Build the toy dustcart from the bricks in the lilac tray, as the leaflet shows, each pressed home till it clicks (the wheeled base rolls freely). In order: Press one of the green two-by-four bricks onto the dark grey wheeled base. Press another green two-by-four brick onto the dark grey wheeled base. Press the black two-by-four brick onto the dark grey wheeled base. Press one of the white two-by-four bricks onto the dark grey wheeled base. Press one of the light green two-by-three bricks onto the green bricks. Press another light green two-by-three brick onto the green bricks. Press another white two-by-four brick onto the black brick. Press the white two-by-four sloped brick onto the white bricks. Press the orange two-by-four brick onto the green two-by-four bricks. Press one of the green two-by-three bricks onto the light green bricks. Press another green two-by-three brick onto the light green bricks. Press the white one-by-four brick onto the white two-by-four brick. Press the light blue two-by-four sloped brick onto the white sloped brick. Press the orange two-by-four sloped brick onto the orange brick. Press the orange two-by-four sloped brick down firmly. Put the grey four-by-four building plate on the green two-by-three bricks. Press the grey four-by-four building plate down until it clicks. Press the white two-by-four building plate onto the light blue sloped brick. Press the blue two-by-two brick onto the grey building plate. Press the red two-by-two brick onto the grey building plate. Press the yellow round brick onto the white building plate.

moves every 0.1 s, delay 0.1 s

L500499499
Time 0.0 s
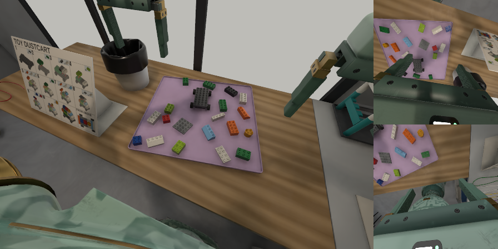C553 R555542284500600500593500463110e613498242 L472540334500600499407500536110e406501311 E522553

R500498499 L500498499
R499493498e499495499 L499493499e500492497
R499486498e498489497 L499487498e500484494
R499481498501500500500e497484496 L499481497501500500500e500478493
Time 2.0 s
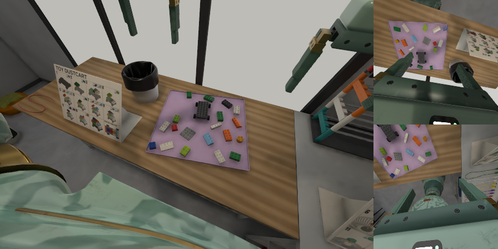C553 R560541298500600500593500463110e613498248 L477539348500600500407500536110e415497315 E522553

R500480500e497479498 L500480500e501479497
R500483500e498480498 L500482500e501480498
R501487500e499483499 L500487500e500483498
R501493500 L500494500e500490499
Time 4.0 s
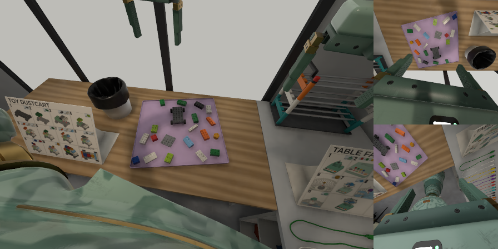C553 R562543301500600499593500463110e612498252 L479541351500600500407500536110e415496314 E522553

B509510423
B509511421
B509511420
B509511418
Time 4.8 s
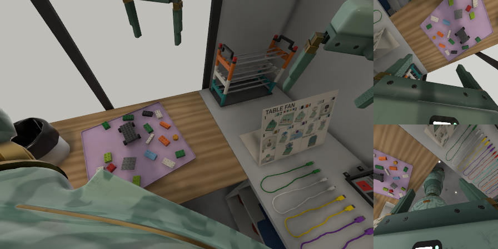C553 R562543301500600499593500463110e612498252 L479541351500600500407500536110e415496314 E522553

B508509433
B507508440
B506508446
B505507454
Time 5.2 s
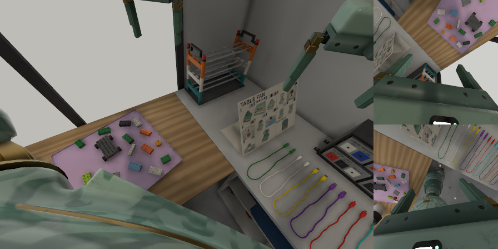C553 R562543301500600499593500463110e612498251 L479541351500600500407500536110e415496315 E522553

B504505461
B503504470
B502503480
B501502489
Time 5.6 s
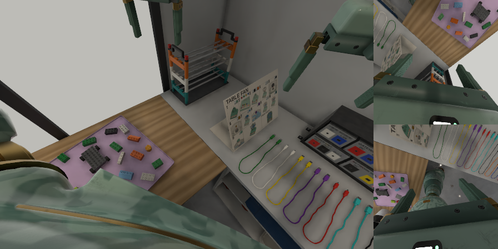C553 R562543301500600499593500463110e612498250 L479541351500600500407500536110e416496316 E522553

hold
hold
hold
hold
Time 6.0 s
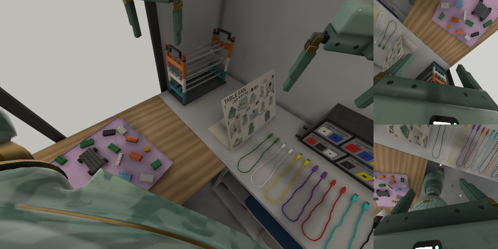C553 R562543301500600499593500463110e613498250 L479541351500600500407500536110e417496317 E522553

E501500
E515501
E543502
E577503
E608504
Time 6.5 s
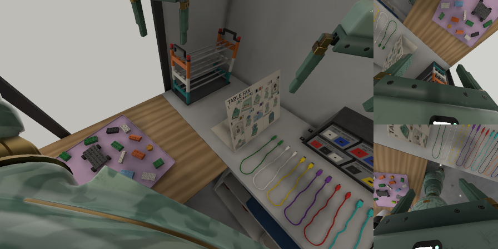C553 R566543297500600499591500458110e613498243 L486541353500600500409500542110e422496321 E526553

E627505
E631505
E619505
E592504
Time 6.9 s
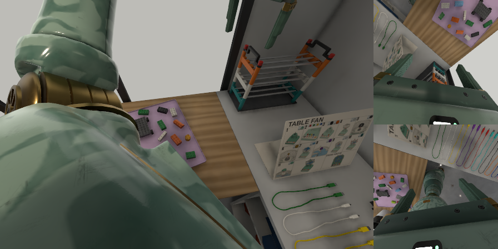C554 R589543258500600500559500419110e605498188 L545541345500600500440500580110e474496348 E554554

E557502
hold
hold
hold
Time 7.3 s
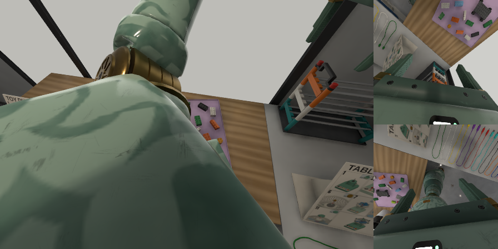C555 R593543229500600500531500405110e586497157 L578540325500600500468500595110e512496351 E572555

hold
hold
hold
L496507503500500500466
L491516507
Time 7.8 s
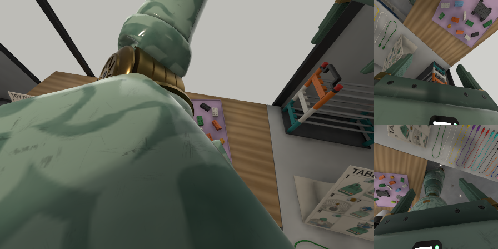C555 R592543228500600500530500405110e585497156 L579541324500600500470500595105e513496351 E573555

L486525512
L482533516500501500500
L478542520500502500500
L474549522
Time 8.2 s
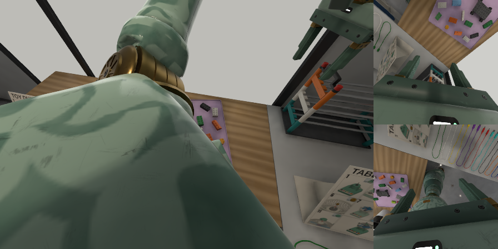C555 R592543228499600500530500405110e585497156 L573553330500600500470500596076e508502357 E573555

L473550523500502500500
L472550523
L473550522500502500500
L472552522500503501500
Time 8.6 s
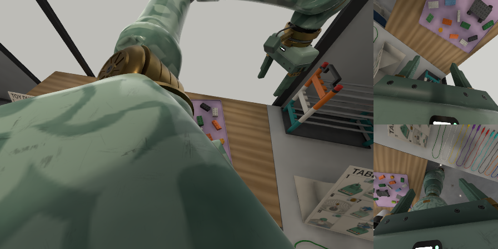C555 R592543228499600500530500405110e585497156 L561575340500600500473500596076e496517365 E573555

L472551523
L472551523500502500500
L473551523500503500500
L473551523501503500500
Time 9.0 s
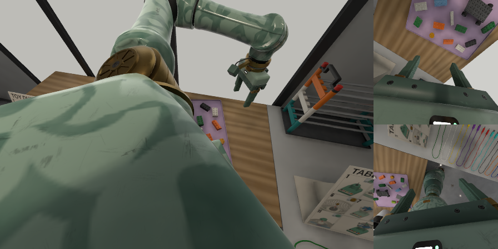C555 R593543228499600500530500405110e585497156 L549598349500600499477500597076e482530368 E573555

L473551523501502500500
L473551523500502499500
L472551523500502499500
L472551523501502500500
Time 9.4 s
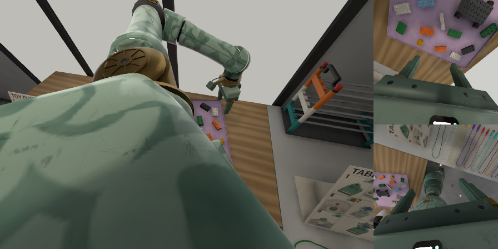C555 R592543228500600500530500405110e585497156 L537620359500600500481500598076e472537368 E573555

L474550522501502500500
L474551522500502500500
L475552521500502500500
L477552519
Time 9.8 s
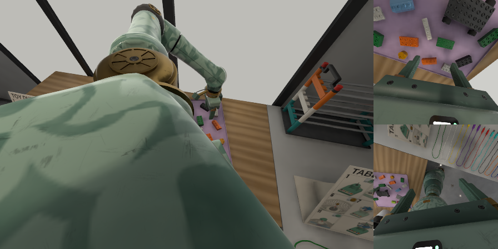C555 R592543228500600500530500405110e585497156 L525643369499600500484500599076e471540368 E573555

L485542513501501499500
L492531507e511514499
L497518502
L498509500
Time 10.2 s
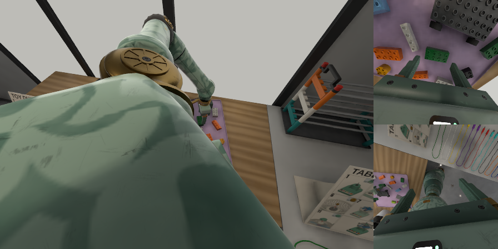C555 R593543228500600500530500405110e585497156 L519660374500600500485500599076e477546368 E573555

L501503500
hold
hold
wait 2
L497503500
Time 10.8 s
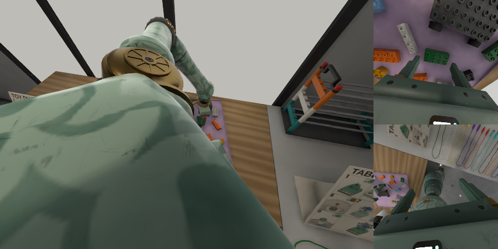C555 R593543228500600500530500405110e585497156 L519662374500600501485499599076e478548368 E573555

L495508499499499500500
L497511499
L499511500
L500509500
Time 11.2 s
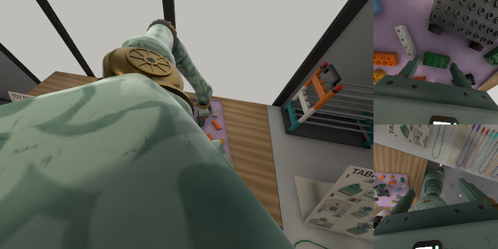C555 R593543228500600500530500405110e585497156 L518665374500600500484500599076e480549367 E573555

L500506500
hold
hold
hold
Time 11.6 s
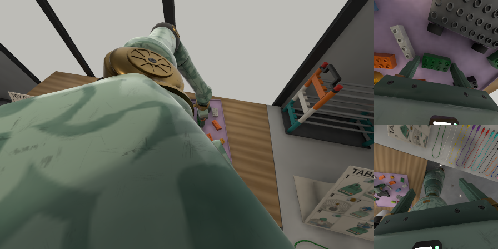C555 R593543228500600500530500405110e585497156 L517668374500600500484500599076e481551367 E573555

hold
L500500499500500500476
hold
hold
hold
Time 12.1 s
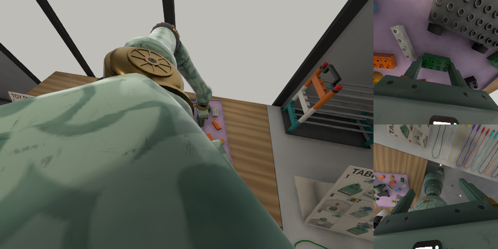C555 R593543228500600500530500405110e585497156 L518668374500600500484500599063e481551367 E573555

L499499500
L499493500
L497486501500501500500
L488481505500502500500
L477477510500503500500
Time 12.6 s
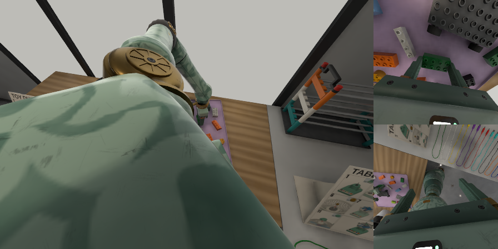C555 R593543228499600500530500405110e585497156 L516664374500600500485500599063e479549367 E573555

L464477515500504500500
L455479518500506500500
L451482520500506500500
L453487520500506500500
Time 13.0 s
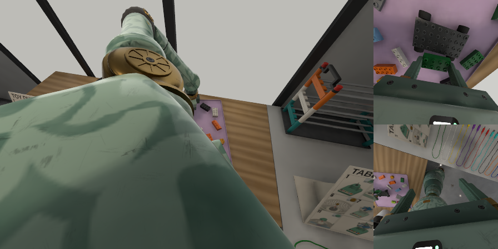C555 R593543228499600500530500405110e585498156 L500654381500600500492500600063e464541366 E573555

L463497516500504500500
L476506510500502500500
L489509505
L497507501
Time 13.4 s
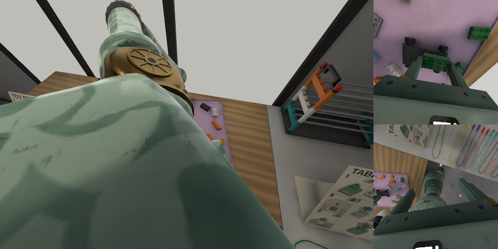C555 R593543228500600500530500405110e585498156 L486654386500600500497500600063e455538364 E573555

L500504500
hold
hold
hold
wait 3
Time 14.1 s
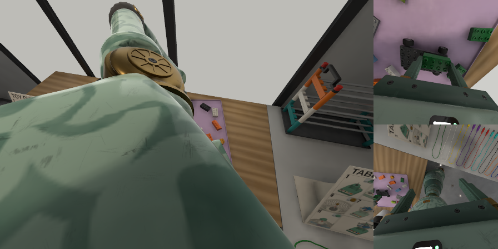C555 R593543228500600500530500405110e585497156 L486655386500600500497500600063e457539364 E573555

L501504499
L503508499
L502508500
L501505500
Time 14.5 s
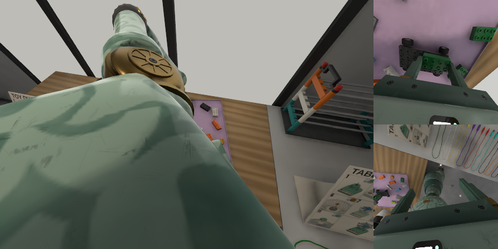C555 R593543228500600500530500405110e585497156 L487658386500600500497500600063e459540365 E573555

hold
L500501499500500500500
L500502499
L500504500
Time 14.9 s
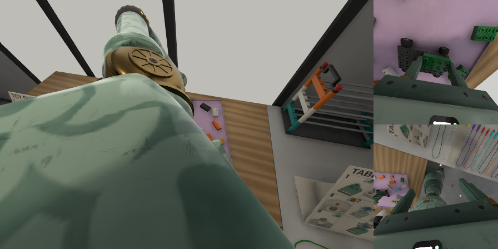C555 R593543228500600500530500405110e585498156 L487659386500600500497500600063e460540365 E573555

L500506500
L500507500
hold
L500507499
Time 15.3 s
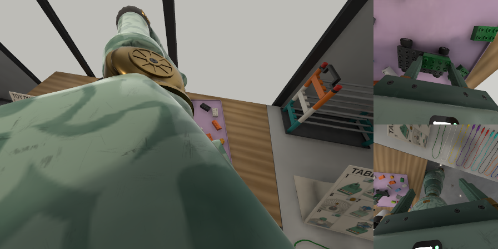C555 R593543228500600500530500405110e585498157 L487659387500600500497500600063e461541366 E573555

hold
hold
hold
L500509499
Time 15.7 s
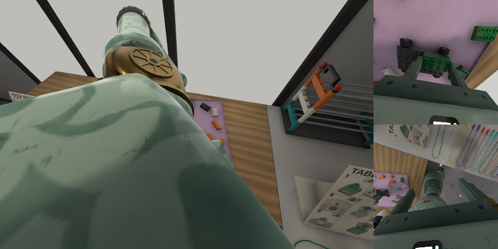C555 R593543228500600500530500405110e585498157 L487659387500600500497500600063e461541366 E573555

L500512500
L500512500
hold
L500508500
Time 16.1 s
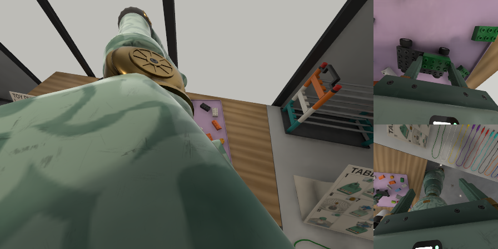C555 R593543228500600500530500405110e585498158 L487660387500600500497500600063e462541367 E573555

L500504500
L500503500
hold
hold
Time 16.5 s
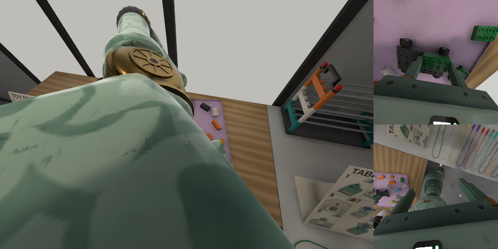C555 R593543228500600500530500405110e585498156 L487659387500600500497500600063e461541365 E573555

hold
hold
hold
L500502499500500501510
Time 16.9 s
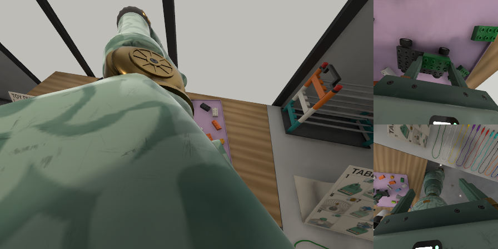C555 R593543228500600500530500405110e585497157 L487659387500600500497500600063e461541366 E573555

L500501499500500501509
L500500500
L499495500
L500486500500498500500
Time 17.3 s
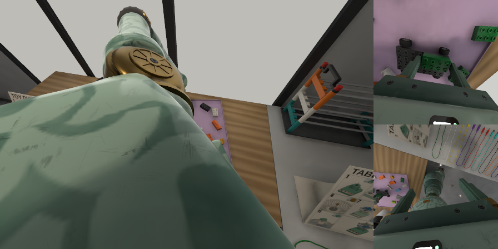C555 R593543228500600500530500405110e585497156 L487659386499600500497500600072e461541365 E573555

L501480502500495499500
L505484510499485499500
L510492519499475500500
L513499523500469500500
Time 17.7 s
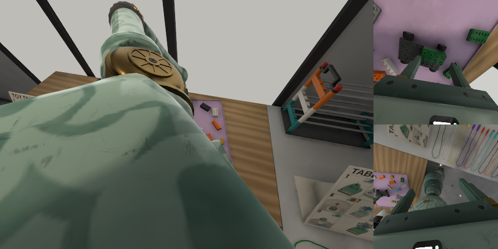C555 R593543228500600500530500405110e585497157 L489653390500600500481500598072e457538364 E573555

L512503523500466500500
L512505522500465500500
L511506521500466500500
L512508522501466500500
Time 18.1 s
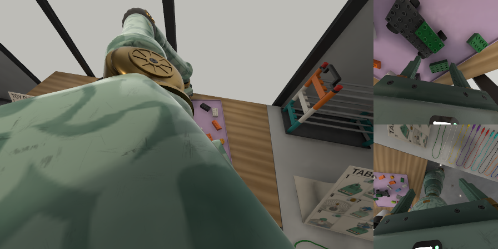C555 R593543228500600500530500405110e585497156 L494654400500600499435500576072e464542366 E573555

L512511521501467500500
L508514515500476500500
L505515509500486499500
L502511504501494499500
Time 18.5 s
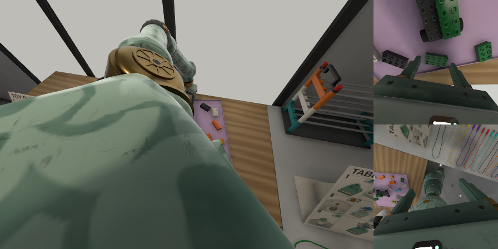C555 R593543228500600500530500405110e585497156 L497660407500600499410500544072e474549367 E573555

L500505501501498500500
hold
hold
L500500500
hold
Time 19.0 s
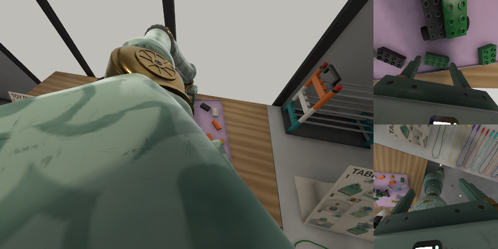C555 R593543228500600500530500405110e585497156 L498662408500600500409500540072e477552367 E573555

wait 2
L498502500
L498505501
L499509500
L499511500
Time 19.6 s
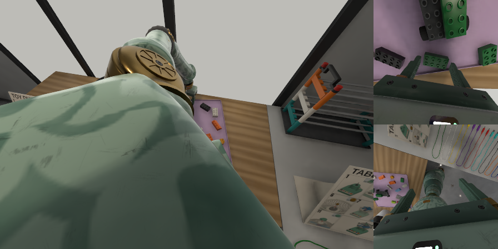C555 R593543228500600500530500405110e585497156 L497663408500600500409500541072e478553367 E573555

L500509499
L500505500
L500502500
hold
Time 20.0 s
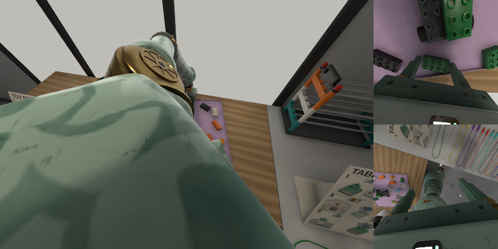C555 R593543228500600500530500405110e585497156 L497667408500600500409500541072e480557366 E573555

hold
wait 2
L500500500500500500480
hold
hold
